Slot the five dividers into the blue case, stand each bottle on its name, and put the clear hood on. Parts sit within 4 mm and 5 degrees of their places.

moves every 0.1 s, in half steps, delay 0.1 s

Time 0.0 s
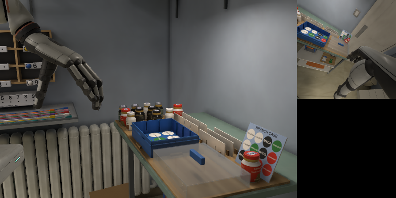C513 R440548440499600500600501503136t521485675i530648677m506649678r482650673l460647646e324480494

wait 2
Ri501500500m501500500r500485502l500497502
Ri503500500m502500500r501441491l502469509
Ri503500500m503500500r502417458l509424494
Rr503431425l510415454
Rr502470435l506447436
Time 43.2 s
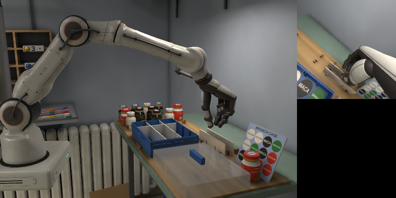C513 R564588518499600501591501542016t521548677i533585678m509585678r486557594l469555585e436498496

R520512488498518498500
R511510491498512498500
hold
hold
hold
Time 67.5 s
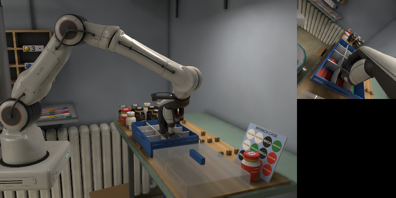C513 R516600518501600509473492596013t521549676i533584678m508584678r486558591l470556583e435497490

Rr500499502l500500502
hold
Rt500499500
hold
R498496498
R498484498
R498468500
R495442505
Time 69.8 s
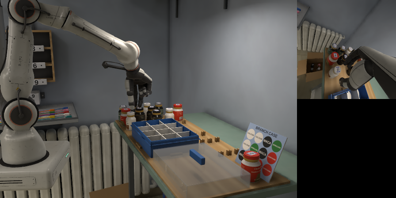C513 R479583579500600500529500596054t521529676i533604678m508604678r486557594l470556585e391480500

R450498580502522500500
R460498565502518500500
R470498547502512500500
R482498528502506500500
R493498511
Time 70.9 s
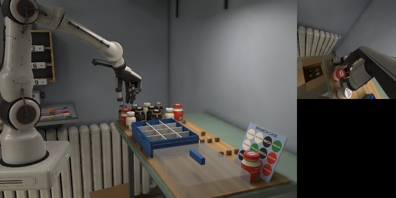C513 R468583598500600500545500589054t521529676i533604678m508604678r486557594l470556585e388479501

hold
hold
hold
R500500496
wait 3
R500508498500498500500
R500520498500494500500
R500536496500494500500
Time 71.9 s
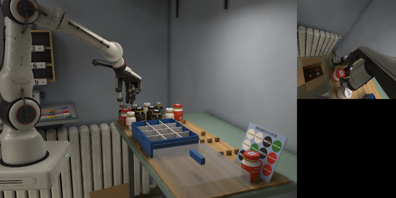C513 R468584598500600500544500590054t521529676i533604678m508604678r486557594l470556585e388479501

R500544496500494500500
R499538496
R498522498
R500508498
R500502498
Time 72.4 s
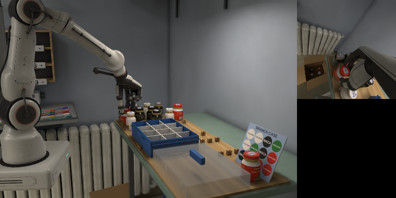C513 R468593598499600499540501592054t521529676i533604678m508604678r486557594l470556585e392480505

hold
R498498498t500503500i500496500m500497500
Rt500505500i500494500m500495500
Rt500505500i500494500
Rt500504500i500494500m500495500
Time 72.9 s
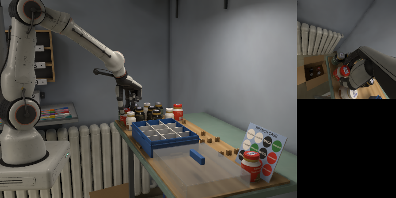C513 R468594598500600499540501592046t521532676i533600678m508600678r486557594l470556585e392480505

Rt500504500i500494500m500495500
Rt500499500i500499500m500495500
Rm501495500
Rt501504499i500496499m500499499
Rt501513498i499492498m500497498r500501497l501500497
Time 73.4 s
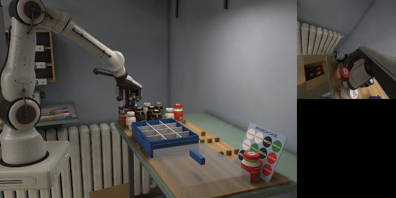C513 R468594598500600500540501592042t521532677i534597678m509594678r486557594l470556585e392480505

Rt501519496i499490497m500495497r500500496
R498496498t501521496i499489498m500492498r500500496l501501496
R498484498i499489498r500500496l501501496
R500468498t502519496r500500496
R500442498m499492497r499500496l500501497
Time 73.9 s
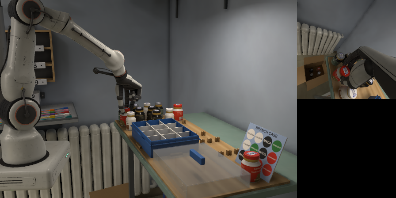C513 R468592598500600500540501592038t521535677i534596679m509595678r486557588l470557579e391480504

R500418498r499501496l500500497
R501400490t503518496r500501496l500501497
R507402477
R521434446r500501497l500501497
R533466415
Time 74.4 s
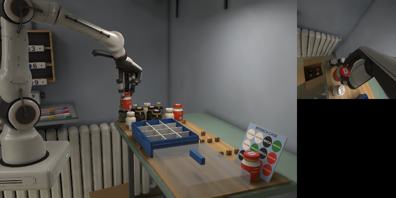C513 R469570594500600500540500591038t521535677i534596679m508594678r486558583l470558575e385479498

R537490398500502502500i498488497r499502498l500501498
R537498396
R537500394498502500500
R539500394r500502499l500500499
R539500396498502500500
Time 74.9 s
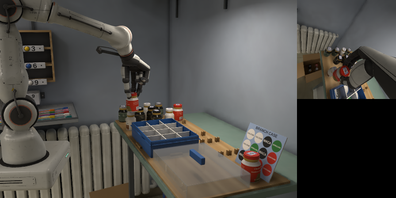C513 R479567568500600501542499591038t521535677i534596679m508594677r486559580l469559573e379479494

R539502396
R537502396496502501500
R537500394
R537500396
R539500394498502500500
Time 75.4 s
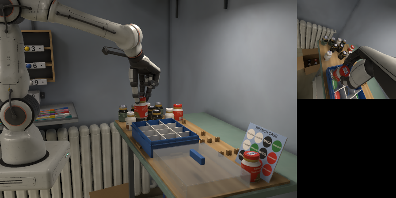C513 R490567541500600501543499590038t521535677i534596679m508594677r486561580l469559572e380479495

R539502394
R537500396496502501500
R537502400496502501500
R534504407
R525518427
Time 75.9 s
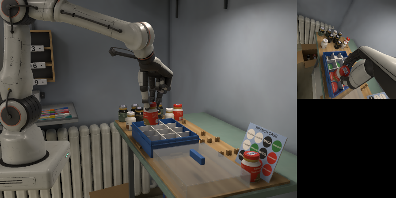C513 R500567514500600501544500590038t521535677i534596679m508594677r486561580l469559572e389479494

R516528450498502500500
R509528475
R503522490
R498512498
Rt501519496m501494498
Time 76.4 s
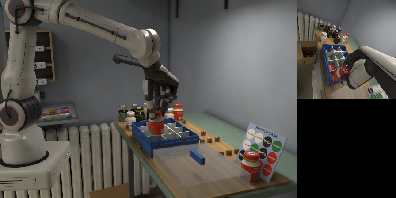C513 R504573504499600500545500589038t521535677i534596679m508594677r486561580l469559572e396480492

hold
hold
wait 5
R498498502
hold
hold
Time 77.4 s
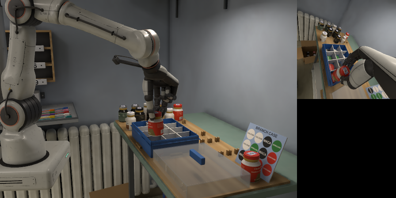C513 R503574504500600500545500589038t521535677i534596679m509594678r486561580l469559572e396480492

hold
R500508500t503519496
R502518502502500500500
R502526502
R500530500
R498542500
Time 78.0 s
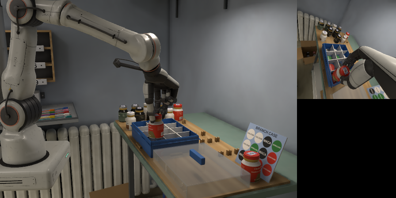C513 R504577505499600501545500589038t521535677i534596679m509594678r486561580l469559572e398481492

R498550498500500500500
R498548500
R498540500
R498528500
R498520500t502514497i498491498m500495499
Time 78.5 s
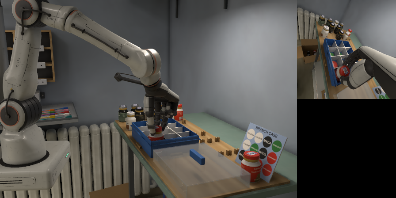C513 R504589505499600501545500589038t521535677i534596679m509594678r486561580l469559572e402482491

Rt501505499i499497499m500498499
Rt500499500i500501500m500501500
Rt500499500i500501500m500501500
Rt500498500i500502500m500502500
Rt500498500i500502500m500503500
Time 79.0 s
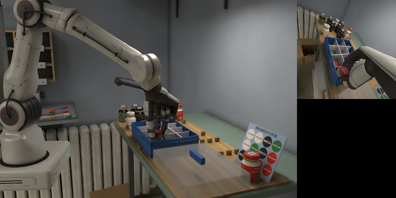C513 R504592505499600501545500589042t522533677i534597679m509595678r486561580l469559572e403482490

Rt500495500i500507500m500506500r500499502l500499502
Ri500506500m500506500r500498506
Rt500498500i499503499r500498505l501497507
Rr500498509l501499504
Rt500501500l501498507
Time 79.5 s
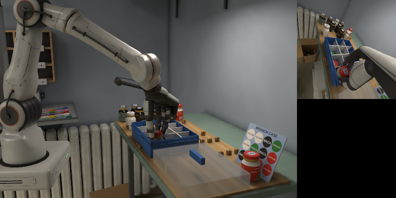C513 R504592505499600501545500589053t521529677i534604678m509602678r486559584l469557575e403482490

Rr500499507l501499506
Rr500500503
Rr500500502
Rl500500501
hold
R498486500
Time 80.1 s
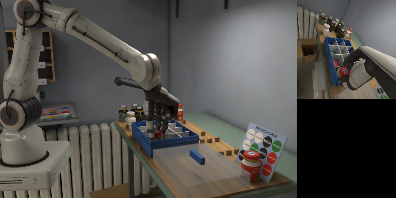C513 R504592505499600501545500589052t522529677i533603678m509603678r486557593l470555584e403482490

R498472502t500499500i500501500m500501500
R502452514
R510444535
R518460567
R525486590
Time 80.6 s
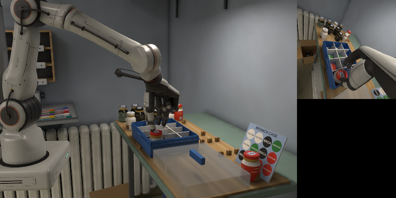C513 R505583509499600501545500589054t521529677i533604678m509604678r486557593l469555584e400481492

R527502602
R529502604
R529500604
R528500602
R528502602
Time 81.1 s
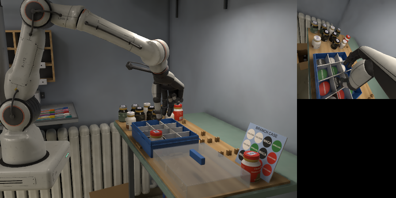C513 R513582535498600499545502589054t521529677i533604678m509604678r486557593l469555584e406483497

R527502604
R527500604
R528500602
R528500600
R530500602
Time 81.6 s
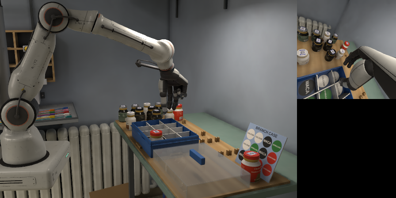C513 R521582563498600499545502589054t521529677i533604678m509604678r486557593l469555584e416487505

R530500602
R528502600
R528502602
R527500604
R528500600
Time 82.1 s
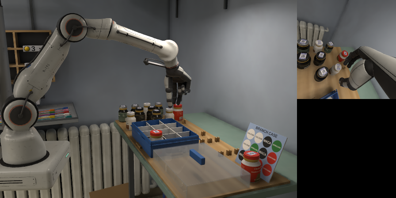C513 R529583591498600499545502589054t521529677i533604678m509604678r486557593l469555584e428496517

R528500598
R525502588
R519502571500500496500
R514500548
R509498527502500498500
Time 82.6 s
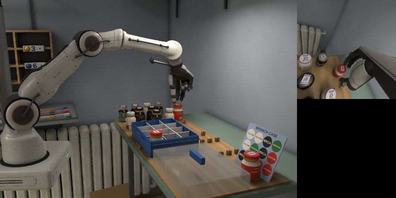C513 R536583616499600498545502589054t521529677i533604678m509604678r486557593l469555584e438510530

R505498511
hold
hold
hold
R498498498
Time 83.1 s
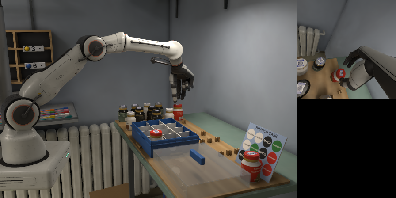C513 R537583620499600499545501589054t521529677i533604678m509604678r486557593l469555584e440513532

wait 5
R499496496
hold
hold
hold
R498508498
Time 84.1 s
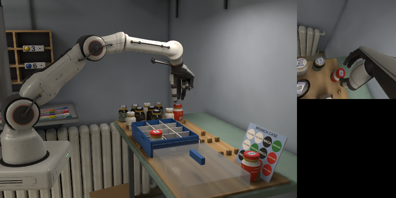C513 R537583620499600499545501589054t521529677i533604678m509604678r486557593l469555584e440513532

R498520498
R499536496
R499540496
R498534498
R498520500
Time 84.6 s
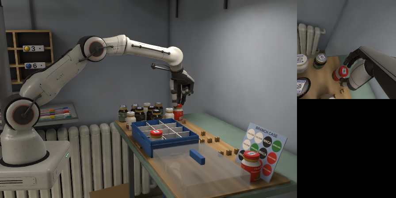C513 R537592620499600499545501589054t521529677i533604678m509604678r486557593l469555584e441514532

R496508498
hold
R498496498
Rt500504500i500498500m500497500
Rt500506500i500496500m500495500
Ri500496500m500495500
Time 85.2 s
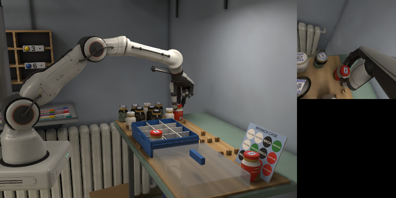C513 R537594620499600499545501589053t521529677i533604678m509603678r486557593l469555584e441514533

Rt500505500i500496500m500495500
Rt500504500i500496500m500495500
Rt500499500i500496500m500495500
Rt500504499i500499500m500498499l501500500
Rt501512497i500497499m500496498r500500497l501501498
Rt501520495i499495498m499494497r500500496l501501496
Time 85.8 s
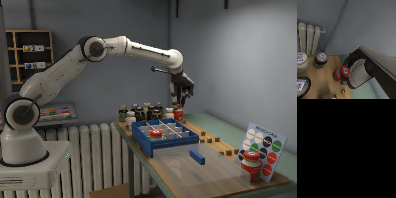C513 R537594620499600499545501589042t522533677i533598678m509596678r486557593l470555584e441514533

Rt501519495i499492498m499492497r500500496
R498494498t501518496m499491497r500500496l501501496
R498482498r500500496l501501497
R498466498r500500496l500501497
R498438498r499501496l500501497
